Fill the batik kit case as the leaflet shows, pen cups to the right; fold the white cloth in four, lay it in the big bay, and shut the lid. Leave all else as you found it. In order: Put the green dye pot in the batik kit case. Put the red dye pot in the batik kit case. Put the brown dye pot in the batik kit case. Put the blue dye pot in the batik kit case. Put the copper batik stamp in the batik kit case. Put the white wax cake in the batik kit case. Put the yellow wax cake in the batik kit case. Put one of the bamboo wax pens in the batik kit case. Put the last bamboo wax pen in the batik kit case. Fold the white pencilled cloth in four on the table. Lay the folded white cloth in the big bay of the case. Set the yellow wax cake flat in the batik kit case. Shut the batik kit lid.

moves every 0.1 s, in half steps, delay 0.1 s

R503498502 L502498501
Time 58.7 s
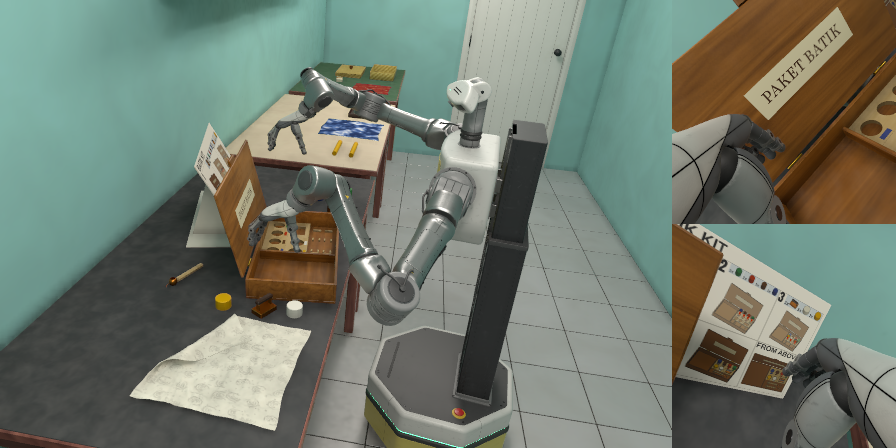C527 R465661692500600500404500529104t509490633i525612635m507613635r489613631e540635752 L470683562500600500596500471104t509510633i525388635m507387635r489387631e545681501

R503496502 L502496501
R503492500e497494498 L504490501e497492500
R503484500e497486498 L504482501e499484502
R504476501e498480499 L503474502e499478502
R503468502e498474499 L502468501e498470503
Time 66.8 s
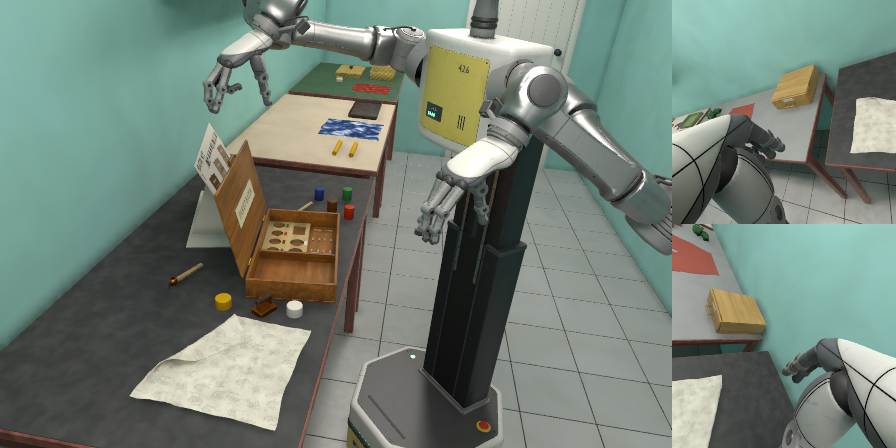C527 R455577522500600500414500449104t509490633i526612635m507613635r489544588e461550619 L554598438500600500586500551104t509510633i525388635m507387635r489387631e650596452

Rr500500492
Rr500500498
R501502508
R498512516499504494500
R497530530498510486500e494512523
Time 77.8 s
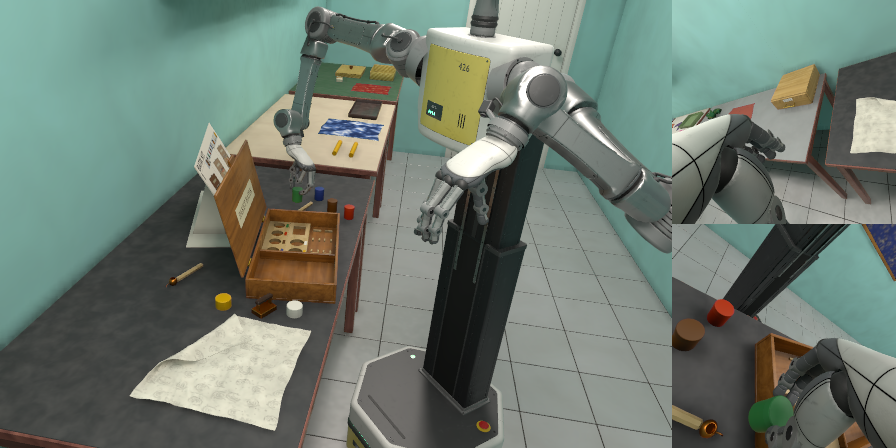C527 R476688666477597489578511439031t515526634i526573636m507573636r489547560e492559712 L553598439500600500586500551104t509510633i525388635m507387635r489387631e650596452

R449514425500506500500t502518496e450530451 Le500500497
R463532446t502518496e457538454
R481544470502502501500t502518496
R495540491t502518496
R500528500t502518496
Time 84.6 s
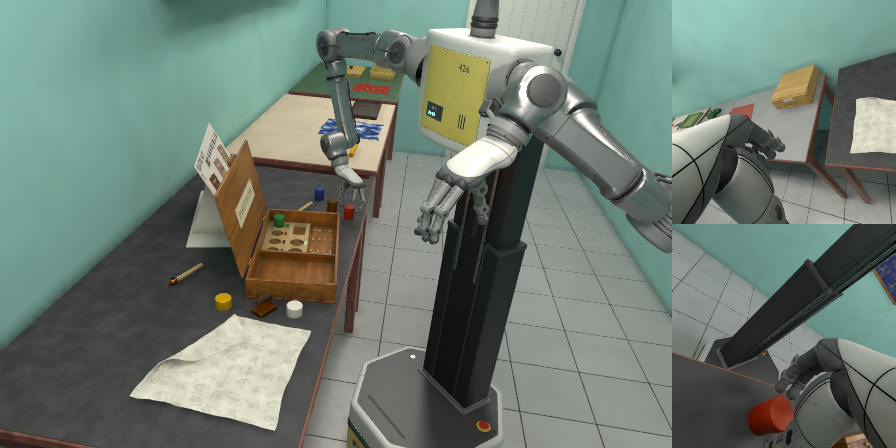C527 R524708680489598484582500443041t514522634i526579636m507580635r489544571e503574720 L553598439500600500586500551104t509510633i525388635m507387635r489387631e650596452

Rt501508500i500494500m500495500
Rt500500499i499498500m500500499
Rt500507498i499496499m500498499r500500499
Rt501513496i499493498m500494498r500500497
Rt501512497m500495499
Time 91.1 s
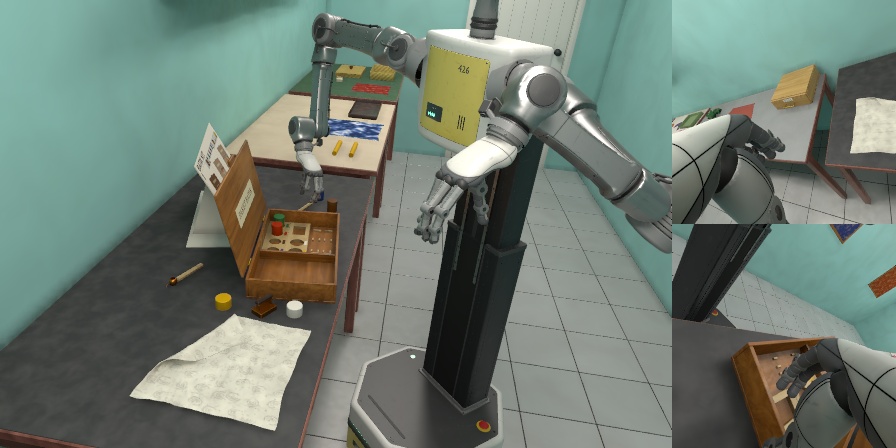C527 R488692667483598489555500416055t513515634i526586636m507586635r489544571e499563717 L553598439500600500586500551104t509510633i525388635m507387635r489387631e650596452

R573482582501488498500
R571482581500488500500
R565494576500488500500
R557508567501490498500
R535520543501494498500
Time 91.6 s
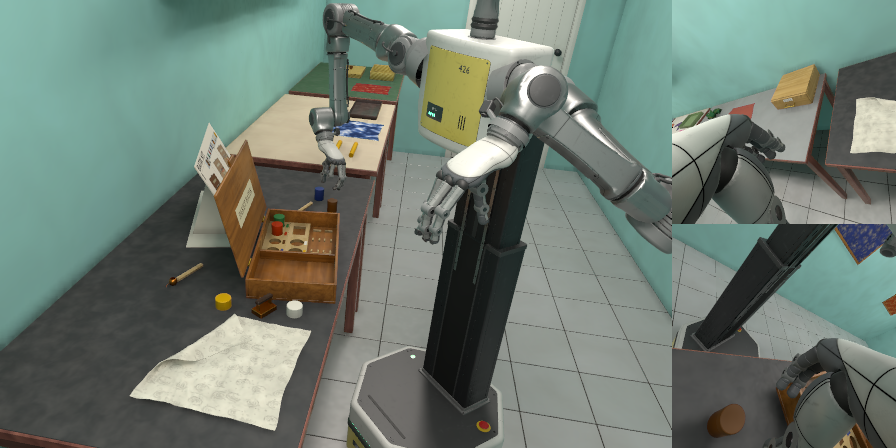C527 R507689688484598488563501423055t513515634i526586636m507586635r489544571e507554722 L554598439500600500586500551104t509510633i525388635m507387635r489387631e650596452

R515524517e491520498
R505516504
hold
R503500500
hold
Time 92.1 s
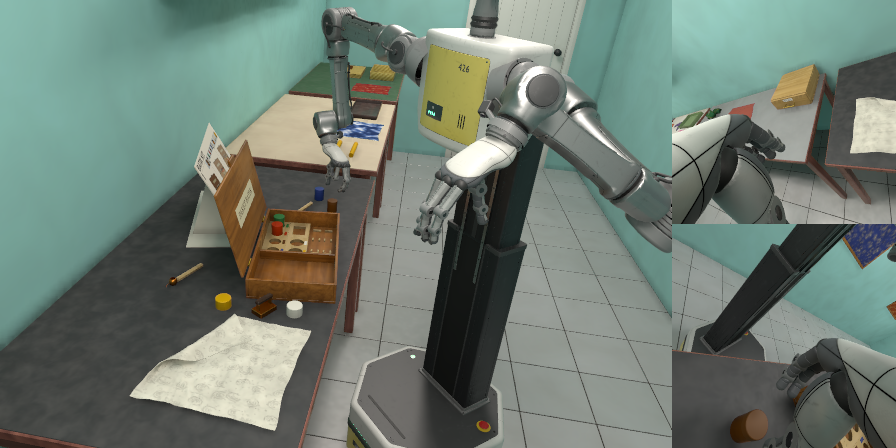C527 R510693692485598488565501424055t513515634i526586636m507586635r489544571e506558722 L553598439500600500586500551104t509510633i525388635m507387635r489387631e650596452

hold
R500506500
R498516499
R500530497
R500542497
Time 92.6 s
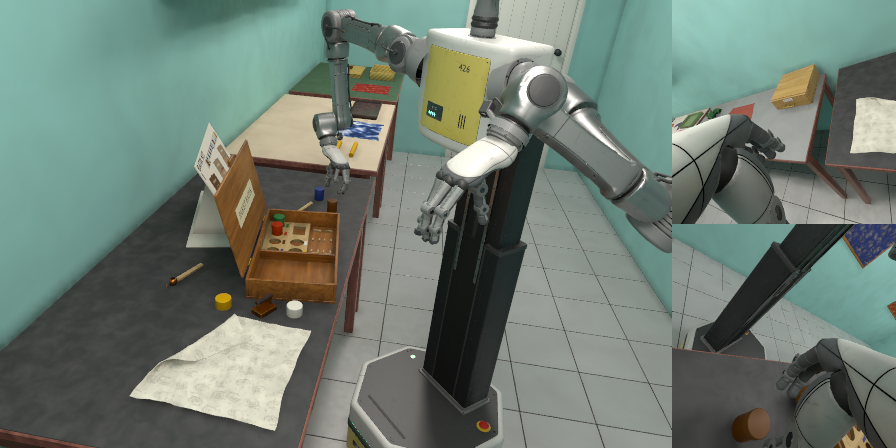C527 R509696692485598488565501424055t513515634i526586636m507586635r489544571e506559722 L553598439500600500586500551104t509510633i525388635m507387635r489387631e650596452

R498548496
R497546498
R500534497
R501520498
R500508500
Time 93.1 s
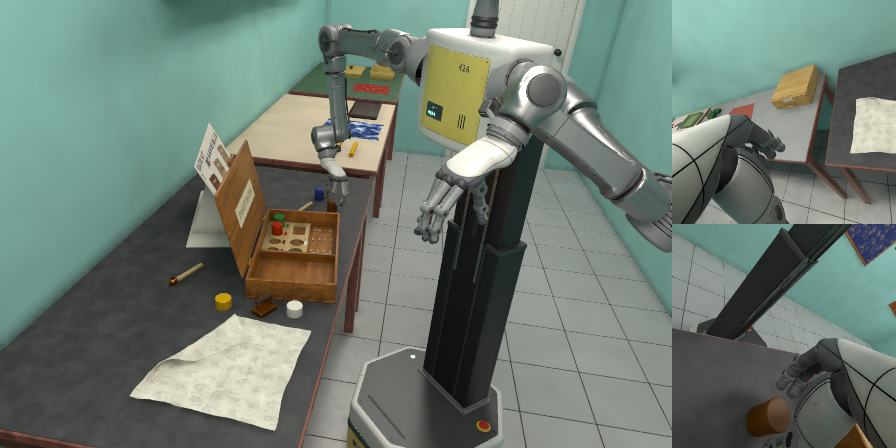C527 R509707691485598488565501424055t513515634i526586636m507586635r489544571e504572721 L553598439500600500586500551104t509510633i525388635m507387635r489387631e650596452

hold
R503500500
hold
Rt500502500i500498500m500498500
Rt501506500i500494500m500495500
Rt501509500i500491500m500492500
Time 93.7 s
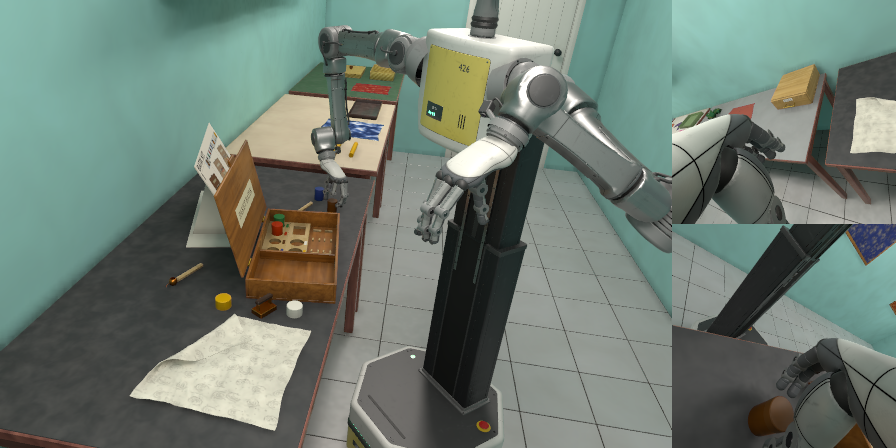C527 R509708691485598488565501424053t513516634i526585636m507585635r489544571e504572721 L553598439500600500586500551104t509510633i525388635m507387635r489387631e650596452

Rt502510500i500489500m500490500
Rt502511500i500489500m500489500
Rt501509500i500493499m500495500
Rt500499500i500497500m500499500
Rt500506498i499495498m500497498r500500499
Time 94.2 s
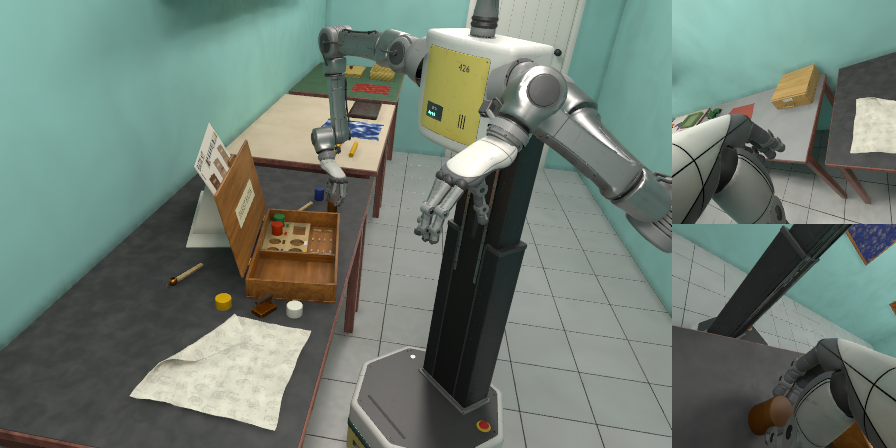C527 R509708691485598488565501424032t514526635i526574636m507574636r489544571e504572721 L553598439500600500586500551104t509510633i525388635m507387635r489387631e650596452

Rt501513496i499492498m499494497r500500497
Rt502518495i499491497m499493497
Rt501518496r500500497
Rt501518496i498490498m500493498r500500497
Rt501517496r500500497
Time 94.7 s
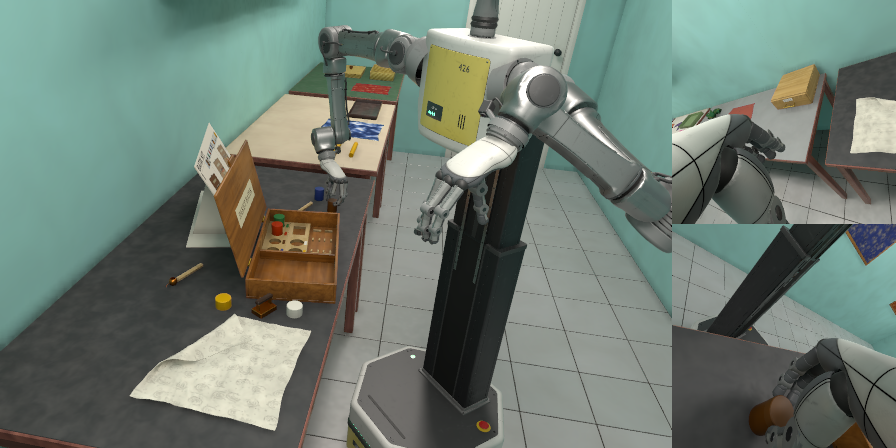C527 R509708691485598488565501424030t515527634i526573635m506573635r489544568e504572721 L553598439500600500586500551104t509510633i525388635m507387635r489387631e650596452

Rt501517496r500500497
Rt501517496r500501497
R502496501t501517496r500501497
R502486501t501517496i499490497r500501497
R501470498t501517496r500501498
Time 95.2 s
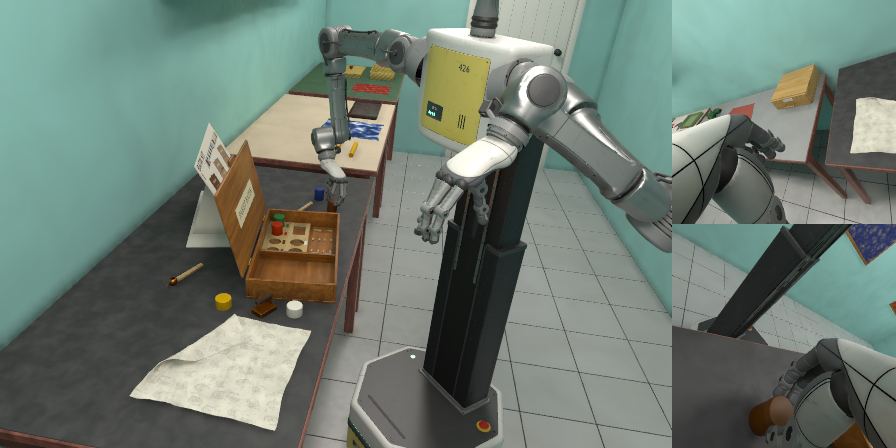C527 R509708691485598488565501424030t515527634i526573636m507573635r489545563e504572721 L553598439500600500586500551104t509510633i525388635m507387635r489387631e650596452

R497446490t501517496r500501498
R489428481500502500500t501517496r500502499
R472430458499506502500t501517496
R455442434499510502500t501517496
R444458419498512499500t501517496
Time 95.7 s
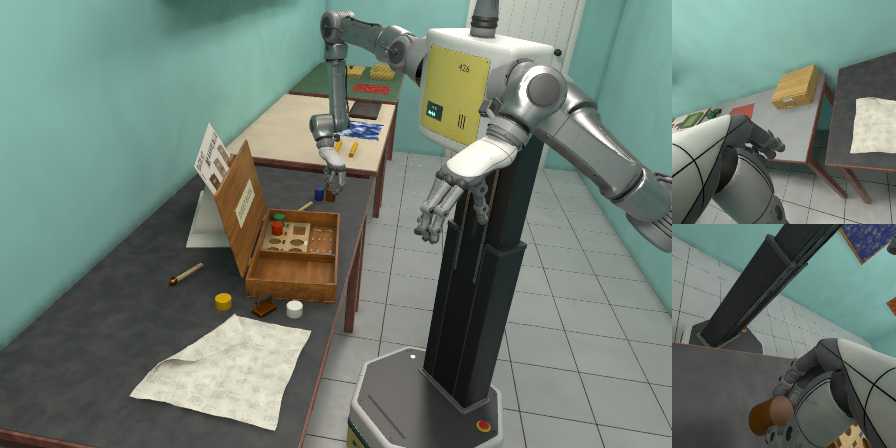C527 R505694686484598489563501422030t515527634i526572636m507573635r489547560e505559721 L554598439500600500586500551104t509510633i525388635m507387635r489387631e650596452

R440470415498512499500t501517496
R441478413499512502500t501517496
R442480414498512503500t501517496
R445486411496512502500t501517496
R447494408497510500500t501517496e458526470
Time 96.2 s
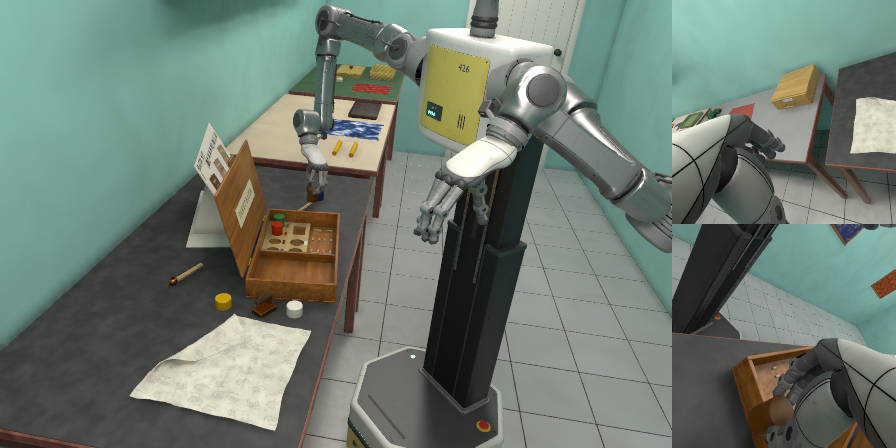C527 R489685663483598490554501416030t515527634i526572636m507573635r489547560e501557718 L553598439500600500586500551104t509510633i525388635m507387635r489387631e650596452

R446500407499508502500t501517496
R446502407500506500500t501517496
R447504408500506500500t501517496
R447508408500504500500t501517495
R448520414500504500500t500517495
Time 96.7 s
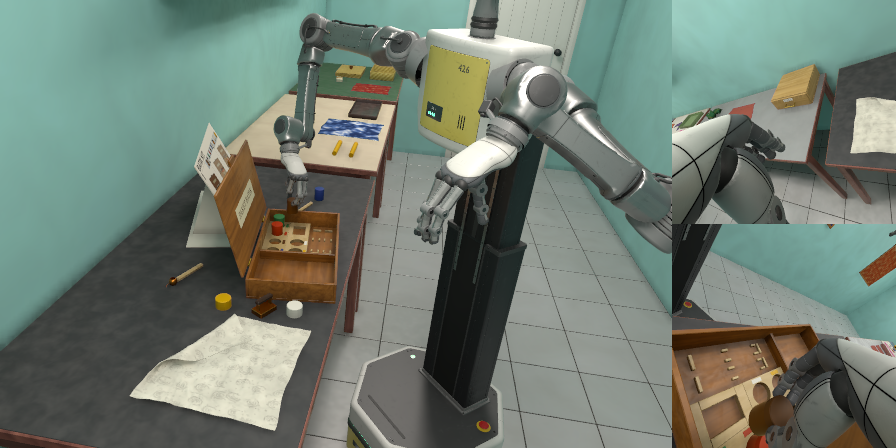C527 R472686635483598491547501412030t515527634i526572636m507573635r489547560e485567704 L553598439500600500586500551104t509510633i525388635m507387635r489387631e650596452

R453534423t500517496
R471552449500502500500t500517496
R487560477t500517496
R498550496t500517496
R502532504t500517496
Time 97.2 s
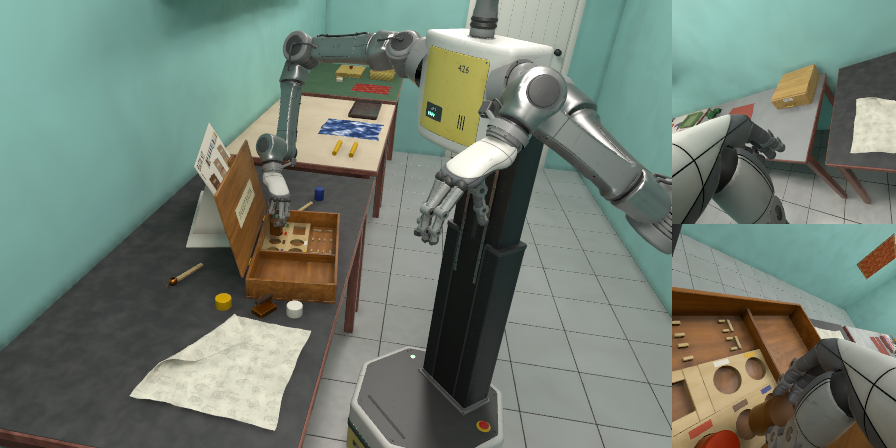C527 R463699620483598492545501411030t515527634i526572636m507573635r489547560e477581693 L553599438500600500586500551104t509510633i525388635m507387635r489387631e650596452

R502514504t500517496
Rt500517495
Rt500517495
Rt500517495
R503500502t500517496
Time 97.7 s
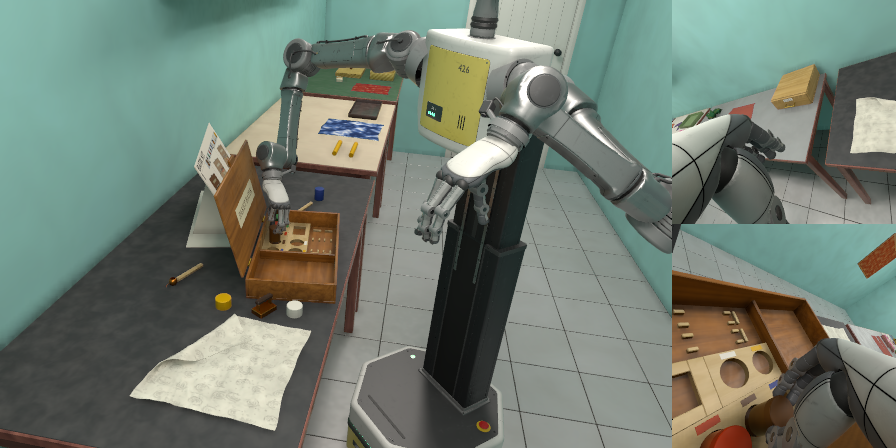C527 R463702620483598492545501411030t515527634i526572636m507573635r489547560e478583693 L553598439500600500586500551104t509510633i525388635m507387635r489387631e650596452

R503502502t500517496
R504504501t500517496
R503510500t500517496
R502514501t500517496
R502514501t500517496
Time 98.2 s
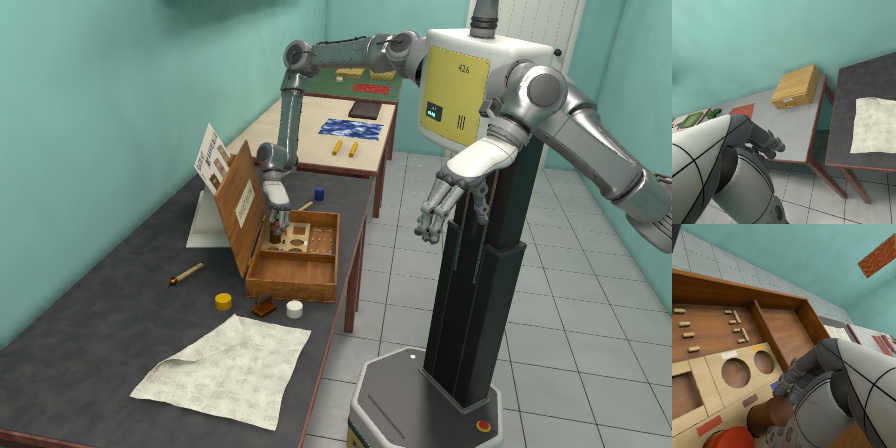C527 R463703620483598492545501411030t515526634i526572636m507573635r489547560e478584693 L554598439500600500586500551104t509510633i525388635m507387635r489387631e650596452

R502512501t500517496
R502506501t500517496
Rt500517496
Rt500517496
Rt500517496
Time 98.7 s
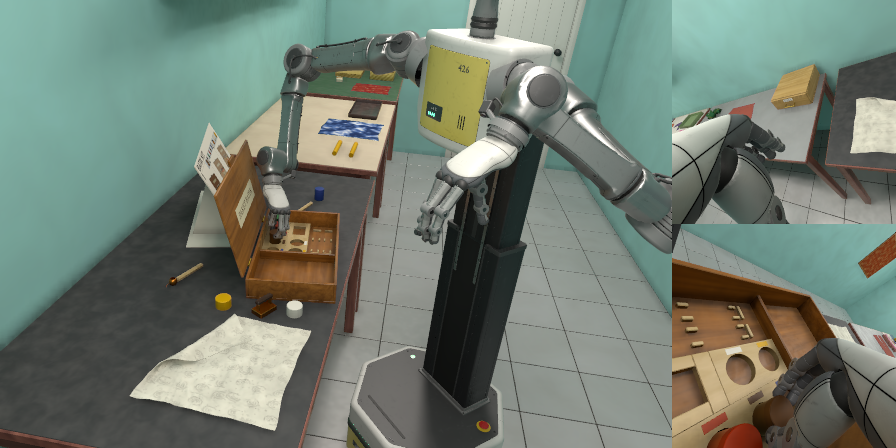C527 R463706621483598492545501411030t515526634i526572636m507573635r489547560e478586693 L553598439500600500586500551104t509510633i525388635m507387635r489387631e650596452

Rt500513497i499493498m500495499
Rt500504499i500498499m500498499
R502496501t500499500i500501500m500501500
R502492501
R502490501i500501500m500501500
R502484501t500499500i500501500m500501500
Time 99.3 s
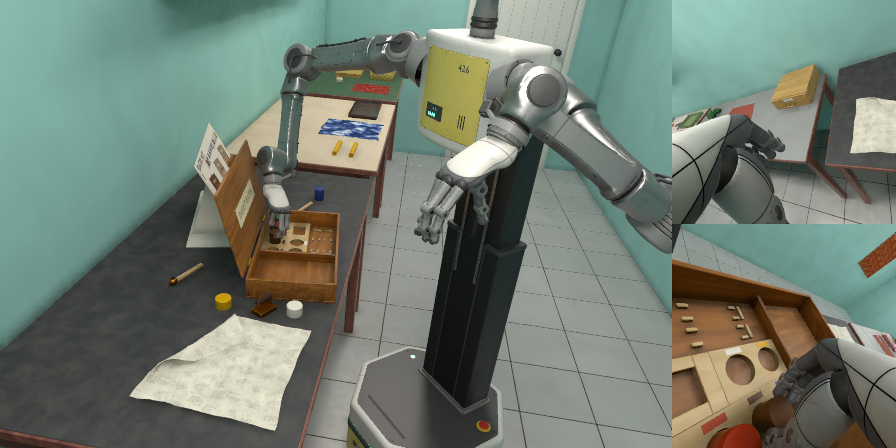C527 R463705621483598492545501411034t514525634i526574636m507574635r489547560e478586693 L553598439500600500586500551104t509510633i525388635m507387635r489387631e650596452

R502472501t500497500i500503500m500503500
R504450511t499493500i500508500m500506500r500499503
R510438526500498500500t499491500i500511500m500510500r500497507
R520450556498494499500r500497507
R529470586497490498500t500497500i499504500m500505500r500498507
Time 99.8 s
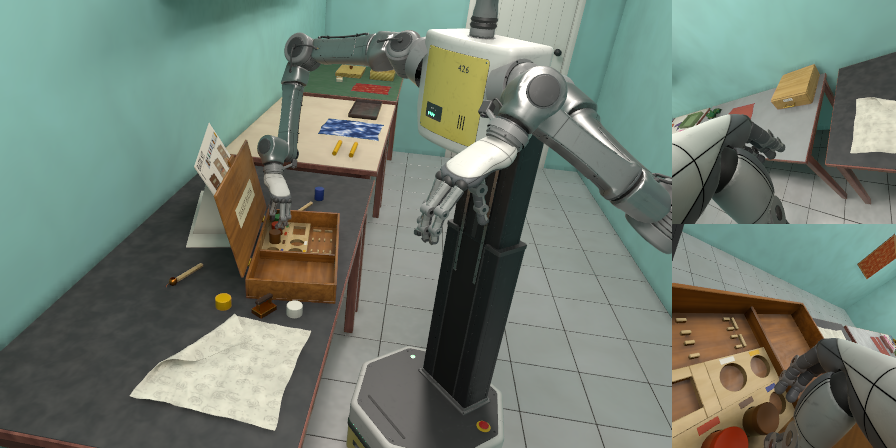C527 R464694624483598492546501411050t513517634i526584636m507583635r489545565e480574699 L553598439500600500586500551104t509510633i525388635m507387635r489387631e650596452

R532488601496488499500
R534500603497488498500r500500503
R532506601497488498500
R531506600498490499500
R532504601498490499500e526482525
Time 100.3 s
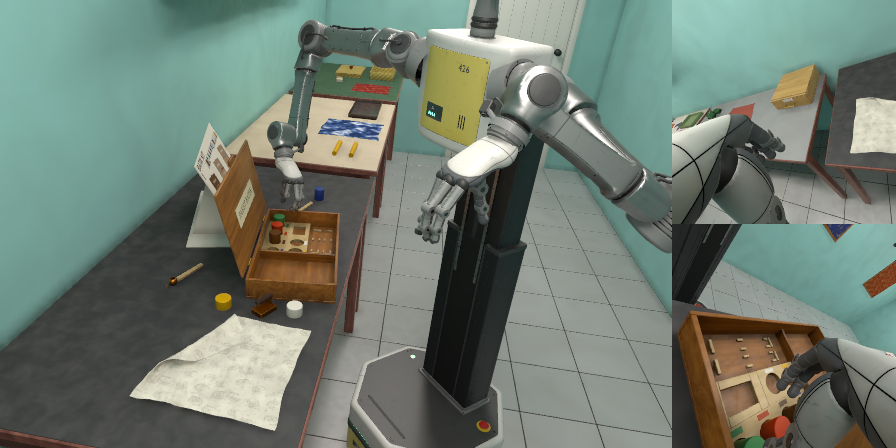C527 R472692648485598487555497416054t513515634i525586636m507586635r489544571e489569709 L554598439500600500586500551104t509510633i525388635m507387635r489387631e650596452

R534504600498488499500e521484519
R534504600498488499500e521488519
R532500601498488499500e517490514
R532494601498488499500e517486514
R533490597500488497500
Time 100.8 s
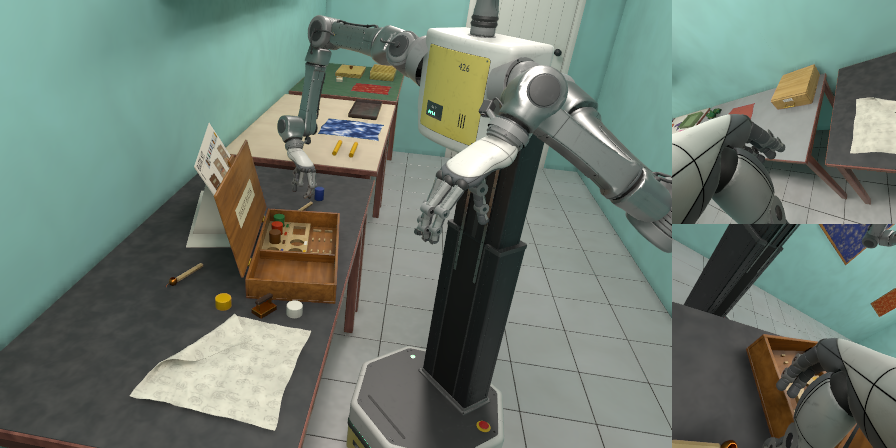C527 R482693679487598483564495424054t513516634i525586636m507586635r489544571e497564716 L553599439500600500586500551104t509510633i525388635m507387635r489387631e650596452

R536486600501488498500
R536484597500488500500
R536482597500488500500
R537486595500488497500
R534498587500488497500
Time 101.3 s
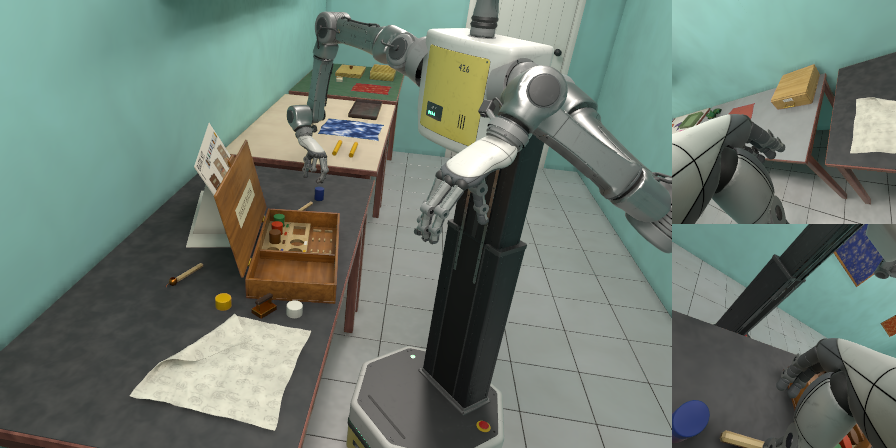C527 R490689703490598481572494431054t513516634i525586636m507586635r489544571e502561719 L553598439500600500586500551104t509510633i525388635m507387635r489387631e650596452

R526512574500490500500
R517522546500494500500
R510522520
R505514504
hold
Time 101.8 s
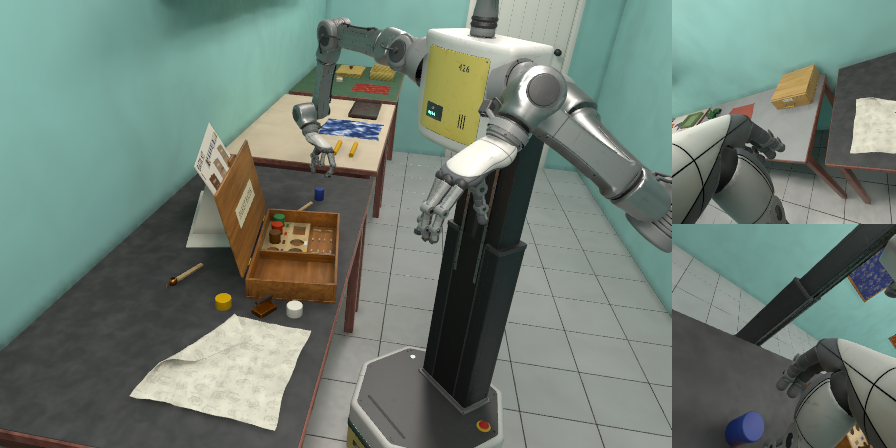C527 R496692719493597479576492436054t513516634i525586636m507586635r489544571e503567720 L553598439500600500586500551104t509510633i525388635m507387635r489387631e650596452

R503498500502498501500
hold
R501498498
hold
hold
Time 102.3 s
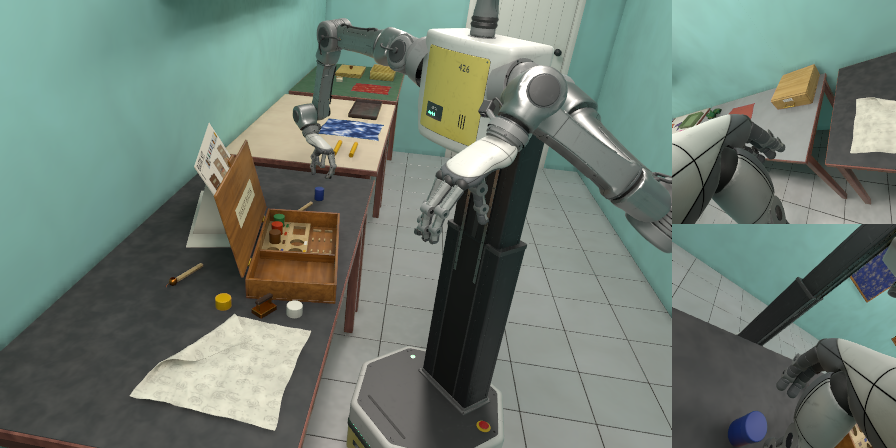C527 R496693719492598479577493437054t513516634i525586636m507586635r489544571e503567720 L553598439500600500586500551104t509510633i525388635m507387635r489387631e650596452

hold
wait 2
R501506498
R501516498
R501530496
R501542493
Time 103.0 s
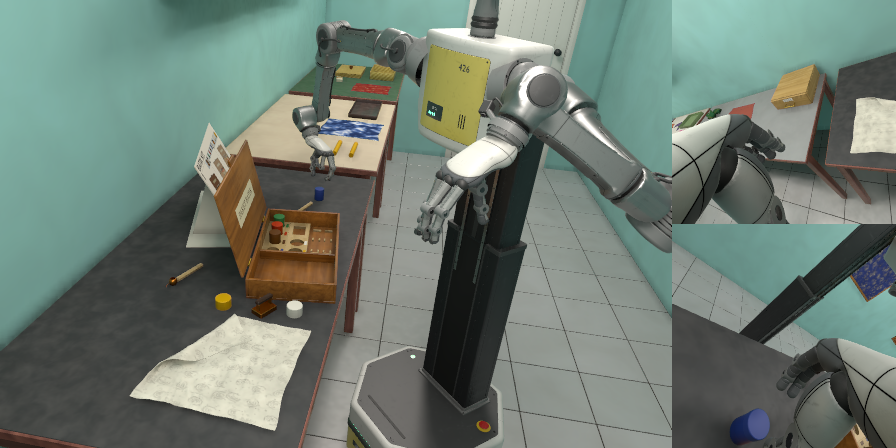C527 R496696718492598480577493437054t513516634i525586636m507586635r489544571e502569720 L553598439500600500586500551104t509510633i525388635m507387635r489387631e650596452

R499548494
R499546494
R501534496e493532489
R502520497
R501508498
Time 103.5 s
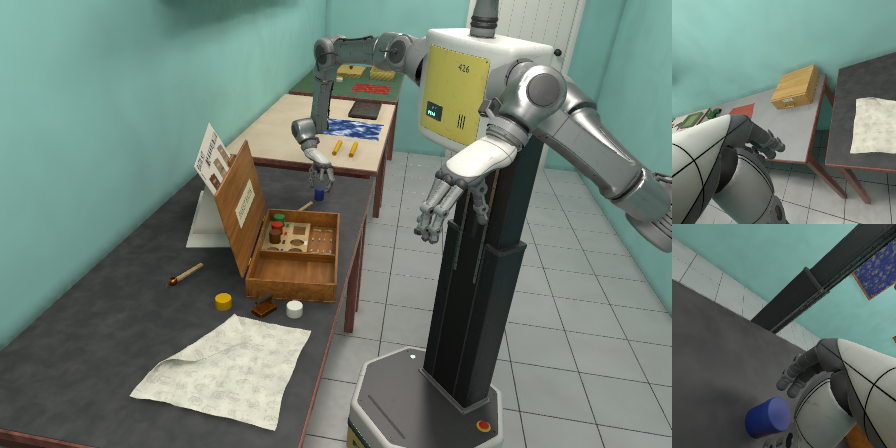C527 R495707717493598479577492437054t513516634i525586636m507586635r489544571e501580718 L553598439500600500586500551104t509510633i525388635m507387635r489387631e650596452

hold
hold
Rt500502500i500498500m500498500
Rt501505500i500495500m500495500
Rt501508500i500491500m500492500
Rt502510500i500490500m500490500
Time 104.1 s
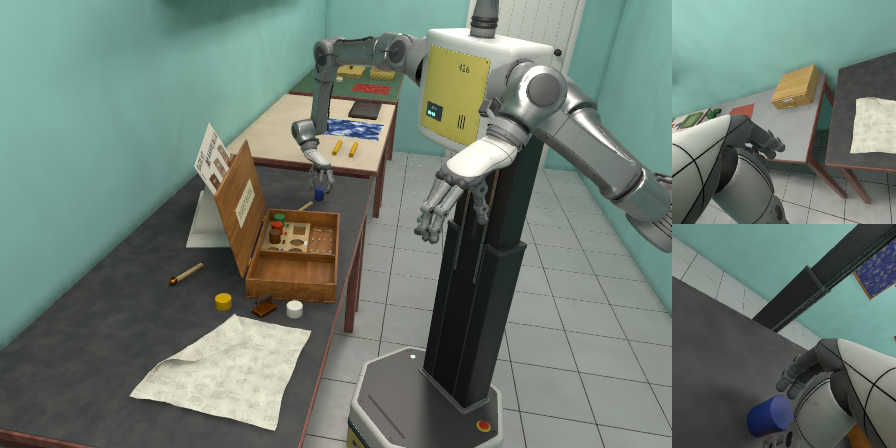C527 R495708717492598480577493437048t513519634i525582636m507583635r489544571e501581717 L553598439500600500586500551104t509510633i525388635m507387635r489387631e650596452

Rt502510500i500489499m500489500
Rt501509500i500494499m500495500
Rt500498500i500499500m500500499
Rt500505499i500497500m500498499r500500499
Rt501512497i499494499m500494498r500500497
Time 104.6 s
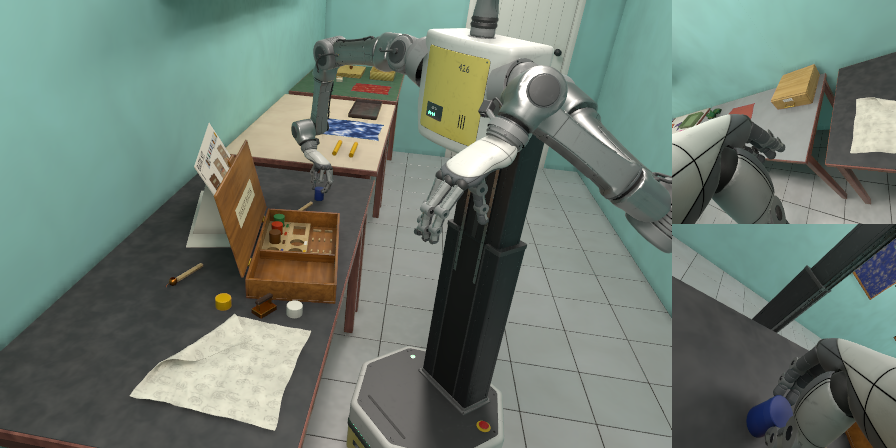C527 R495708717492598480577493437034t514525634i526574636m507575635r489544571e501581717 L553598439500600500586500551104t509510633i525388635m507387635r489387631e650596452

Rt501517496i499492498m500492498
Rt501516496r500500497
Rt501517496i499490498m499491498r500500497
Rt501517496r500500497
Rt501517496r500500497
Rt501517496m500492497r500501497
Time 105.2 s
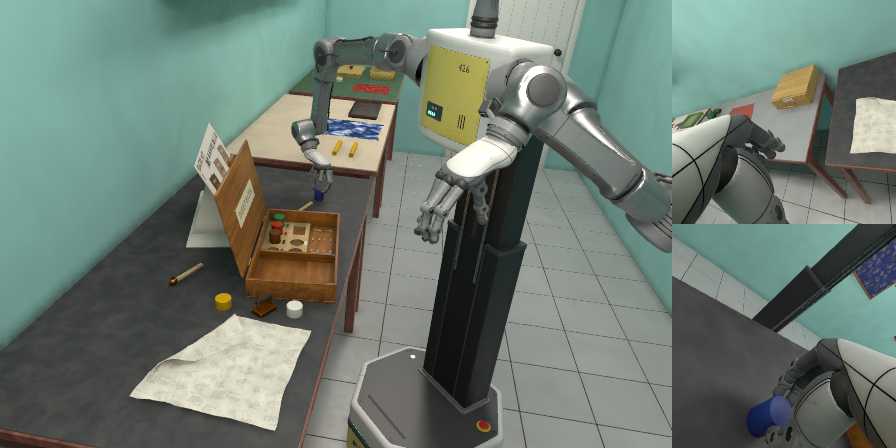C527 R495708717492598480577493437030t515527634i526572636m506573635r489544566e501581717 L553598439500600500586500551104t509510633i525388635m507387635r489387631e650596452

R503498500t501517496r500501497
R503488500t501517496r500501497
R501472498t501517495r500501498
R499448492500502500500t501517495r500501498
R496432476500504500500t501517495r500501499
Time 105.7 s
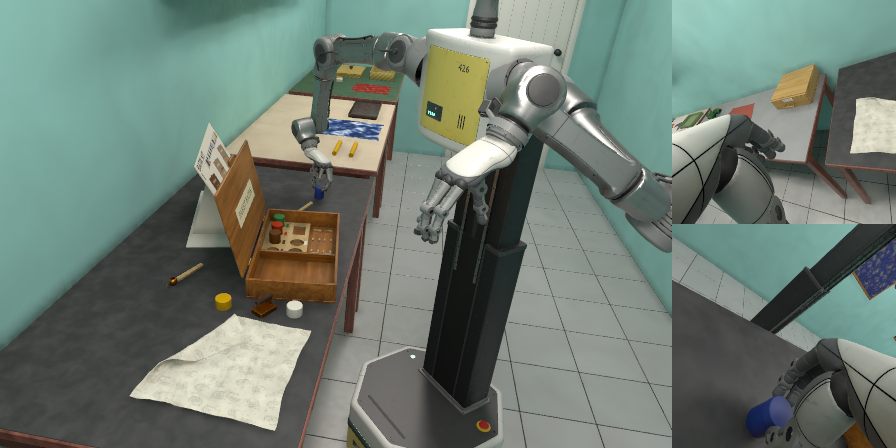C527 R495704717492598480577493437030t515526634i526572636m507573635r489545561e501575718 L553598439500600500586500551104t509510633i525388635m507387635r489387631e650596452

R487438449500508500500t501517496r500501499
R476452420498512499500t501517496
R471468407498516499500t501517496
R469480403498516499500t501517496
R469488403498514499500t501517496
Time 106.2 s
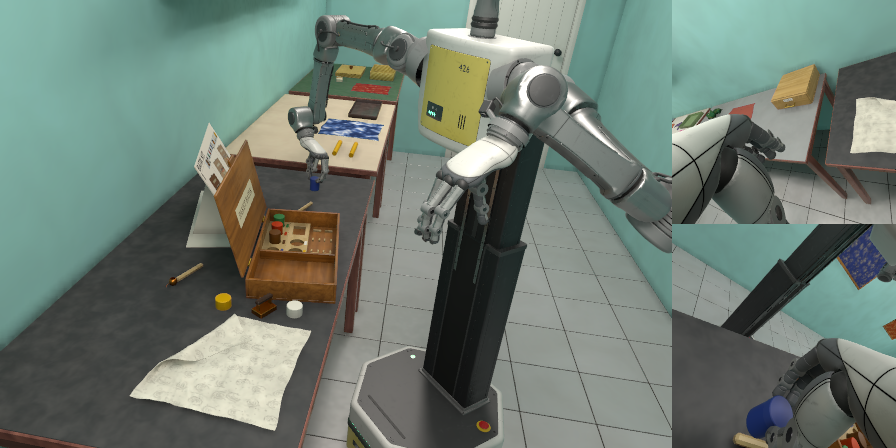C527 R489691698490598481570493429030t515526634i526572636m507572635r489547560e501562718 L553598439500600500586500551104t509510633i525388635m507387635r489387631e650596452

R469488403497514500500t501517496
R472486402497516500500t501517496
R474482401499516502500t501518496
R474476401499514502500t501517496e484494488
R474474403499514502500t501518496e483492486
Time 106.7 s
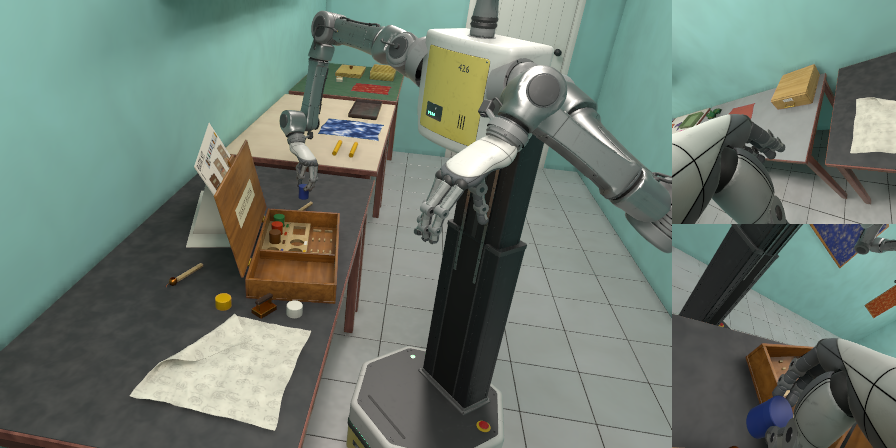C527 R481688674488598482560493420030t515526634i526572636m507572635r489547560e498561716 L553598439500600500586500551104t509510633i525388635m507387635r489387631e650596452

R475480402499514502500t501517496e480502484
R475490399499512502500t501517496 Le494506498
R475496399497510500500t501518496
R474498401498510499500t501518496
R474500401500510500500t501518496
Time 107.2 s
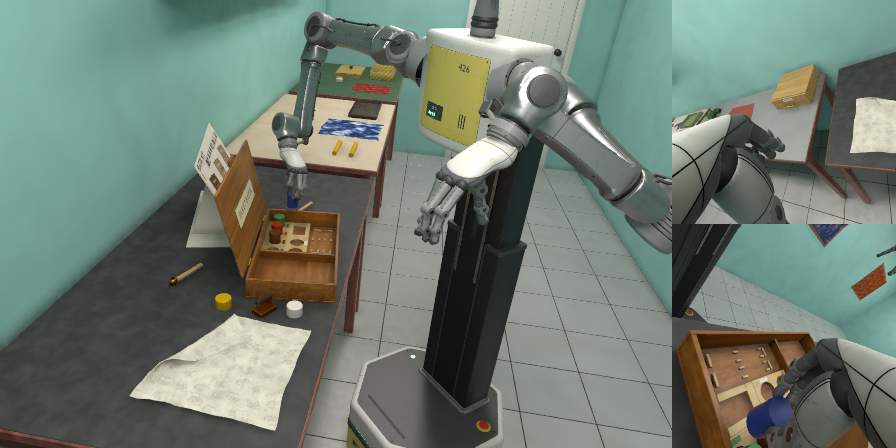C527 R474685647486598483550493414030t515526634i526572636m507572635r489547560e492564711 L553599439500600500586500551104t509510633i525388635m507387635r489387631e650596452

R475504399499508502500t501517496
R475508402499508502500t501517495i498491497
R475514402500510500500t501517495
R477524406500510500500t501518496
R478536417499508502500t501518496m500493498
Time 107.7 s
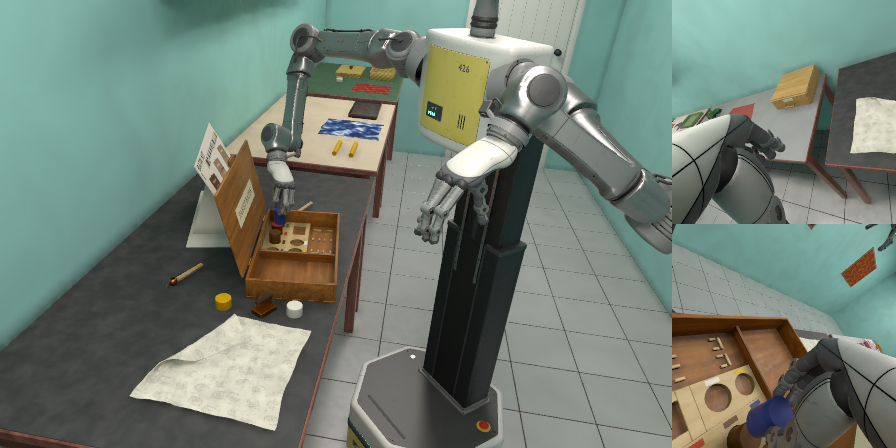C527 R465688616485598485542493409030t515526634i525572635m507572635r489547560e479576697 L553598439500600500586500551104t509510633i525388635m507387635r489387631e650596452

R486550446t501518496
R496556476499502502500t501518496
R501546496t501517496
R503530502t501517496
R502514504t501517496
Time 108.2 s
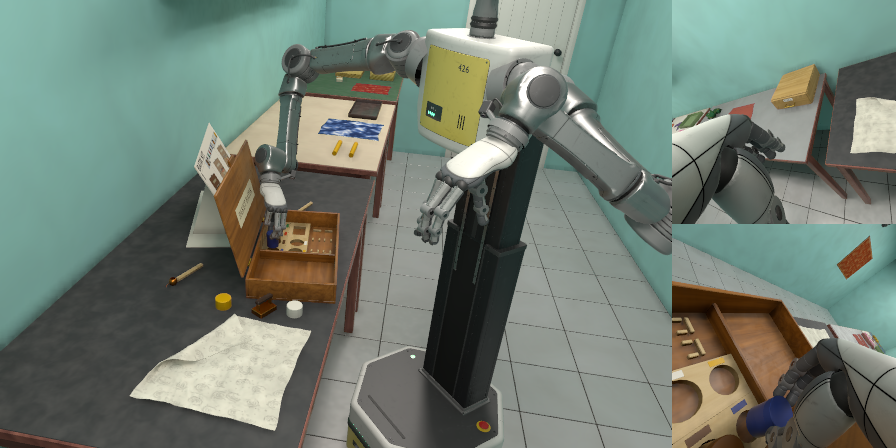C527 R462700606485598485539492408030t515526634i525572635m507573635r489547560e477588690 L553598439500600500586500551104t509510633i525388635m507387635r489387631e650596452

Rt501517496
Rt501517496
Rt501517496
Rt501517496
Rt501517496
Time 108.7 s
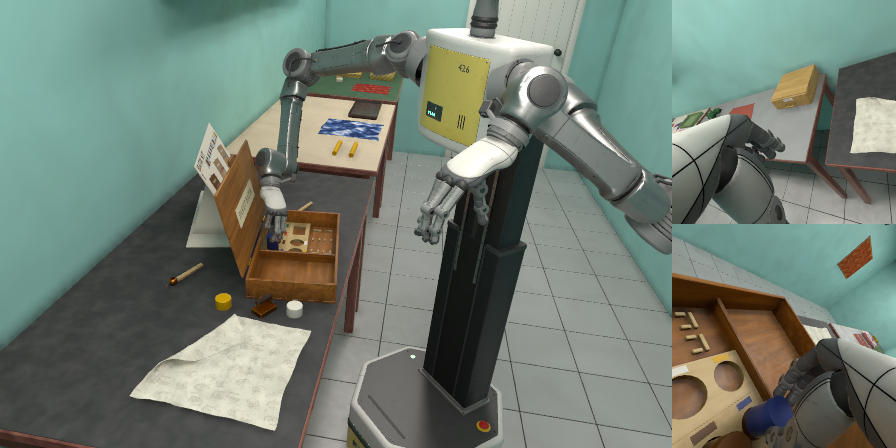C527 R462702606484598485539492408030t515526634i525572635m507573635r489547560e478590690 L553598439500600500586500551104t509510633i525388635m507387635r489387631e650596452

R503498502t501517496
Rt501517496
Rt501517496
Rt501517496
Rt501517496
Rt501517496
R500500503t501517496
R500502503t501517496
R502506501t501517496
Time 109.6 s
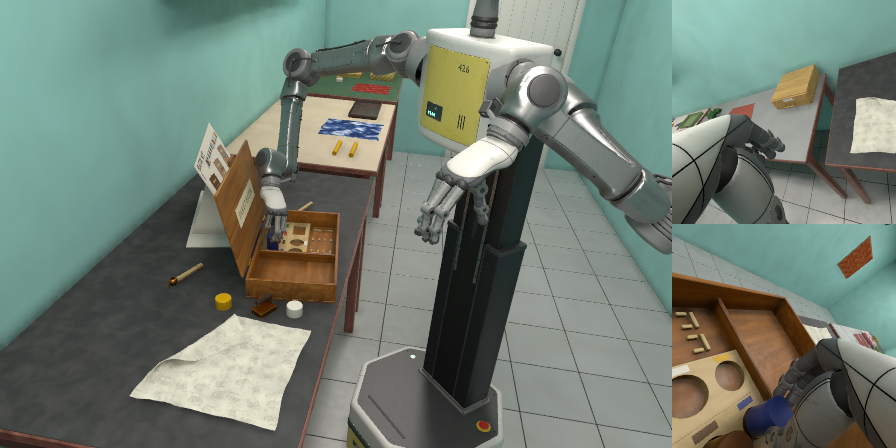C527 R462702607484598485539492408030t515526634i525572635m507573635r489547560e478590691 L553598439500600500586500551104t509510633i525388635m507387635r489387631e650596452

R502512501t501517496
R502514501t501517496
R502514501t501517496
R502510501t501517496
Rt500517496
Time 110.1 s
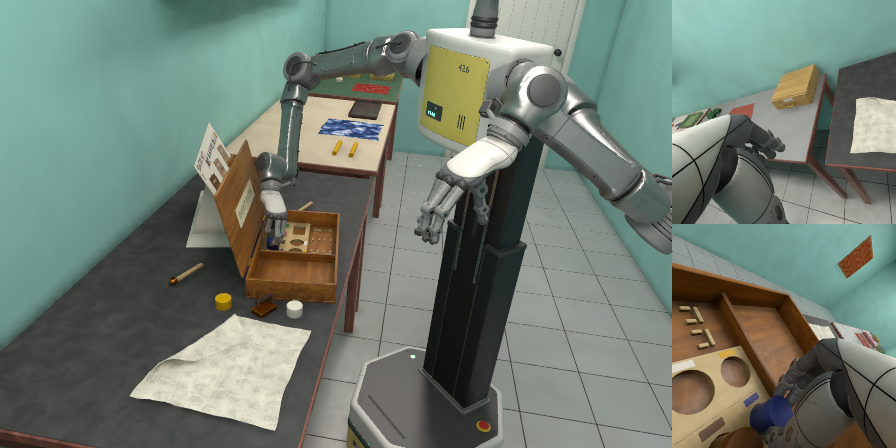C527 R462706607484598485539492408030t515526634i525572635m507573635r489547560e478593690 L553598439500600500586500551104t509510633i525388635m507387635r489387631e650596452

Rt500517496
Rt500517496
Rt500517496
Rt500509498i500496499m500496499
R502496501t500499500i500499500m500499500
R502494501i500501500m500501500
R502492501
